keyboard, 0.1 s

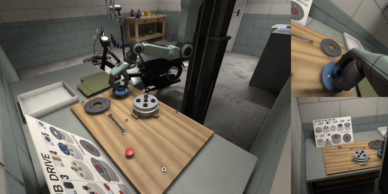R -169 452 780, 0 100 0, -96 0 -28, 38, tips 20 26 149, 31 83 150, 8 83 150, -13 48 74. Base. Camera 534, -1 56 83, 100 2 0

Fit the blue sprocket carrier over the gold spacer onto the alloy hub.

> d11 r14 s12 e2 x15 ring 0 1 -2
